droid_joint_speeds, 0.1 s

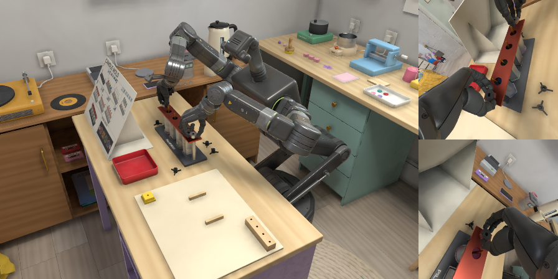R joints 156 14 -115 88 -65 116 -30, 522 -147 134, 0 0 -100, -3 -100 0, 22, tips 16 29 124, 24 66 125, 6 66 125, -10 40 63, -21 39 57. L joints 140 52 -89 111 104 -69 18, 521 124 133, 0 0 -100, -71 71 0, 22, tips 15 -29 124, 24 -65 125, 7 -66 124, -10 -40 63, -21 -39 57. Torso joints 69. Base. Camera 1010 1127 878, -40 -72 -57, -87 48 0

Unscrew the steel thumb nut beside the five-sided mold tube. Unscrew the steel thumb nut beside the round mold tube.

[0.07, 0.17, 0.11, 0.39, -0.37, -0.25, -0.63, 0.93, -0.007, 0.010, -0.004, -0.004, -0.014, -0.010, 0.000, -0.010, -0.002, 0.000, 0.000, 0.000, 0.001, 0.000, -0.015, 0.22, -0.06, -0.18, 0.22, -0.46, -0.11, 1.14, 0.93, 0.000, 0.000, 0.000, -0.001, 0.015, -0.003, -0.005, 0.014, 0.000, 0.000, 0.000, 0.000, 0.000, 0.000, 0.000, 0.003, 0.000, 0.000, 0.00]
